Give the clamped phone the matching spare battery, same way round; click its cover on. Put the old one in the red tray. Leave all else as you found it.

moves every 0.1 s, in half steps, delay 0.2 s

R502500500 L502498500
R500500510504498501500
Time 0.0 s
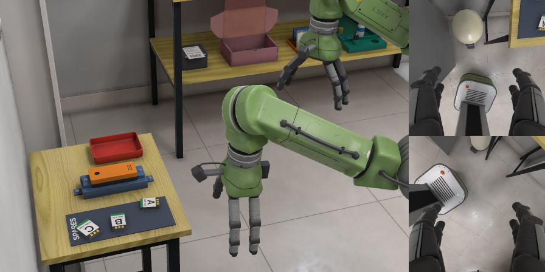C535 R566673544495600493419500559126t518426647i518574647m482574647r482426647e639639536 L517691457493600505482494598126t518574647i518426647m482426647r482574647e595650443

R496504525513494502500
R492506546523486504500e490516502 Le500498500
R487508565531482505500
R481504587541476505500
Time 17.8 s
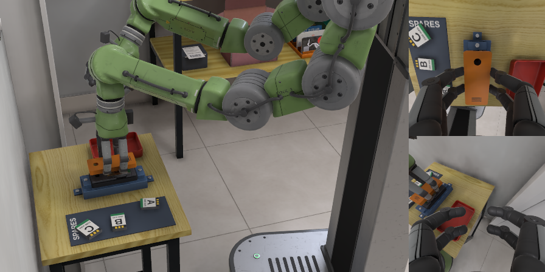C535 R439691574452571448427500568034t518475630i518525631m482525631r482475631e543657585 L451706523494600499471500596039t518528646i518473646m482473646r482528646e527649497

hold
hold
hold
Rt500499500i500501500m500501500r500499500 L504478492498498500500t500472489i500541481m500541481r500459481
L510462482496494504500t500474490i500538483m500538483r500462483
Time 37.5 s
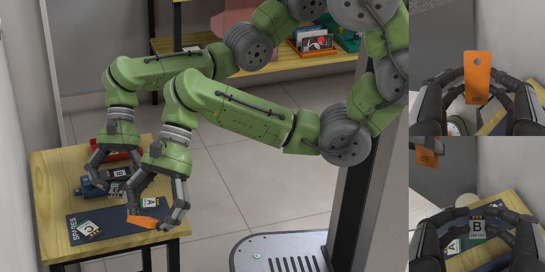C535 R456704494490571430401500514020t518482631i518518631m482521632r482480632e532656569 L478689453472571435408500540039t518528646i518472646m482473646r482528646e570660482

R498498532500538500500m500489495
R496498532500538502500r500510495
R496500532500538502500m500489494
R496500532500538500500m500488494r500511495
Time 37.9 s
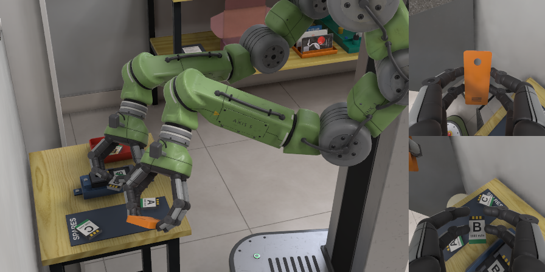C535 R454704501471571436409500541020t518482631i518518631m482521631r482480631e542660573 L478689453472571435408500540040t518528646i518472646m482473646r482528646e570659482

R496498532500538500500 Lt500481494m500529490r500469489
R496500532500538500500m500488494r500512494
R496498532500538502500
R496498532500538502500m500487494
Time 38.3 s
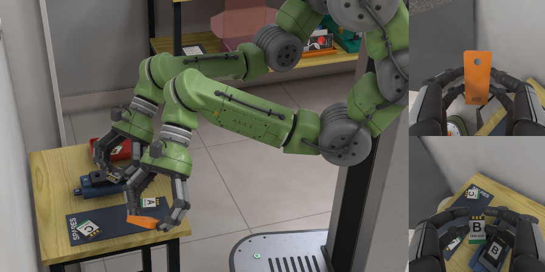C535 R453704508455571446424500564020t518482631i518518631m482520631r482480631e550661576 L478689453472571435408500540040t518528646i518472646m482472646r482528646e570659482

R496500532500538500500r500513494
R496500530500538500500
R496500530500538500500m500486494
R496498530500538502500m500486493r500514494
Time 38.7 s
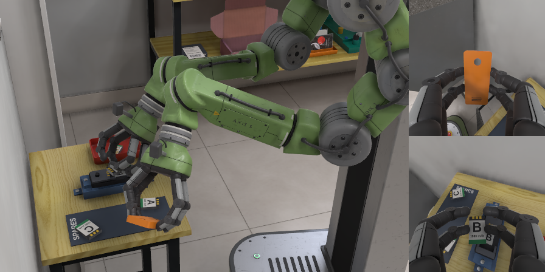C535 R451704515441571461444500583020t518482631i518518631m482520631r482480631e554660578 L478689454472571435408500540040t518528646i518472646m482472646r482528646e570659482

R494498530500536502500
R496502526500530500500m500485493
R498514516500520500500r500515493
R500526508500510500500
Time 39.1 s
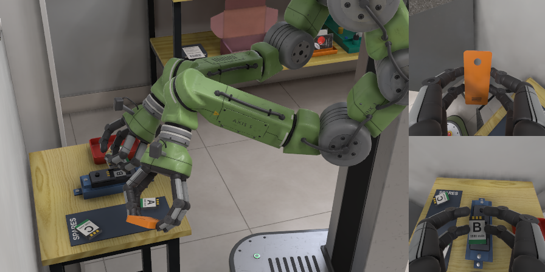C535 R449704521433570476467500594020t518482631i518518631m482520631r482480631e556660579 L478689453472571435408500540040t518528646i518472646m482472646r482528646e570659482

R502520502m500484493
R502506500
Rm500484492r500516493
hold
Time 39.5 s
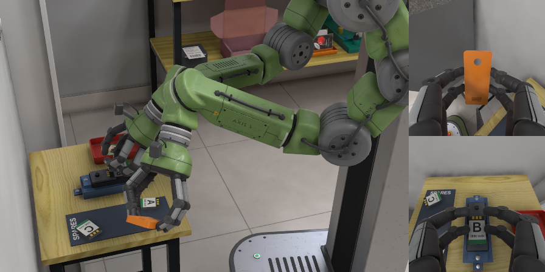C535 R449708522432570479471500596020t518482631i518518631m482520631r482480631e555661579 L478689453472571435408500540040t518528646i518472646m482472646r482528646e570659482

R502500502
R502508502m500483492r500517492
R504518502500502500500
R504520500
R502516500r500518492
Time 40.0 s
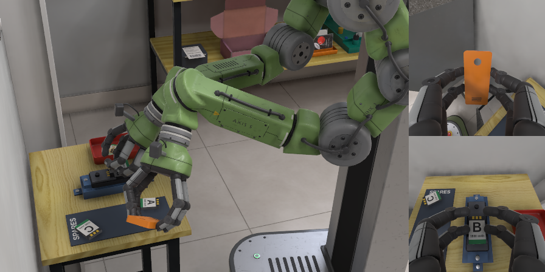C535 R449710522432571480471500596020t518482631i518518631m482520631r482480631e555661579 L478689453472571435408500540040t518528646i518472646m482472646r482528646e570659482

R502514502m500482491
R502514502r500518491
Rr500519491
R502506500
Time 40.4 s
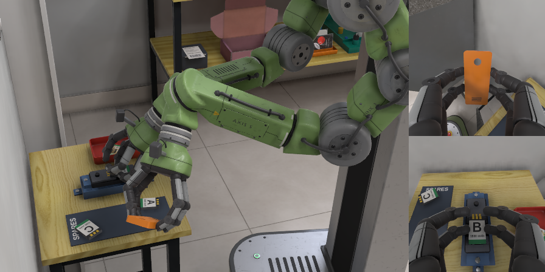C535 R449713522432570480472500596020t518482631i518518631m482520631r482480631e555662579 L478689453472571435408500540040t518528646i518472646m482472646r482528646e570659482

Rm500481491
hold
Rt500496500i500503500m500484492r500516492
R502502500t500491500i500509500m500490493r500510493
R502500500t500497500i500503500m500486492r500515492
Rt500495500i500506500m500492493r500509493
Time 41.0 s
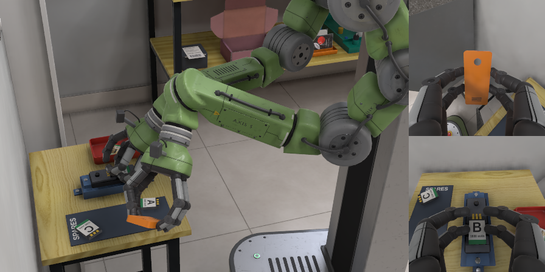C535 R449713522432570480472500596023t518480631i518519631m482520631r482480631e555662579 L478689454472571435408500540040t518528646i518472646m482472646r482528646e570659482

R502498502t500494500i500507500m500496495r500504495
Rm500498496r500502496
Rm500499497r500501497
Rm500500499r500500498
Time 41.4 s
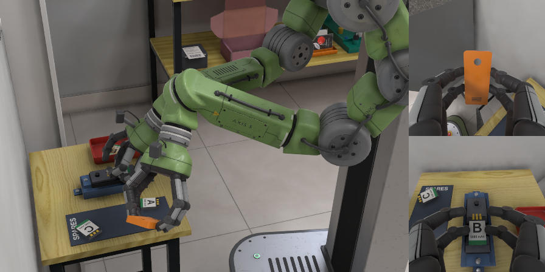C535 R449713522432571480472500596039t518472631i518527631m482521628r482479628e555662579 L478689453472571435408500540040t518528646i518472646m482472646r482528646e570659482

R504494500t500499500i500496500m500499501r500501501
R502484500t500501500m500502503r500498503
R500476500500498500500t500502500m500503503r500497503
R500482500
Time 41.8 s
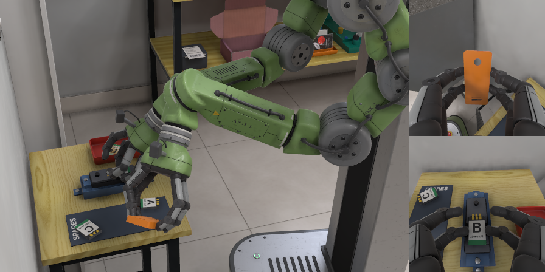C535 R450713522432571480472500596043t518470631i518528631m482522628r482478628e555662579 L478689453472571435408500540040t518528646i518472646m482472646r482528646e570659482

Rt500503500
Rt500503500m500501501
Rt500504500i500497500m500498501r500502501
Rt500509500i500491500m500492500r500508500
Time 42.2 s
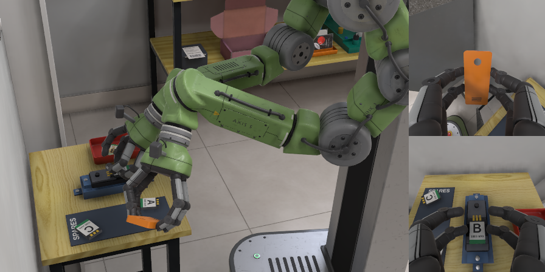C535 R449710522432571479471500596037t518473631i518526631m482525630r482475630e555661579 L478689453472571435408500540040t518528646i518472646m482472646r482528646e570659482

Rt500512500i500488500m500488500r500512500
Rt500510500i500489500m500489500r500511500
Rt500507500i500494500m500495500r500505500
Rt500496499i500497498m500497498r500503498
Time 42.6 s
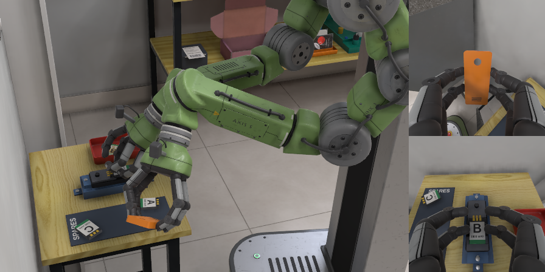C535 R449710522432571479471500596017t518484631i518517631m482516631r482484631e555661579 L478689453472571435408500540040t518528646i518472646m482472646r482528646e570659482

Rt500503496i500487493m500487493r500512493
Rt500501500i500499500m500499500r500501500
Rt500504498i500495498m500495498r500505498
Rt500510496i500489494m500488494r500512494
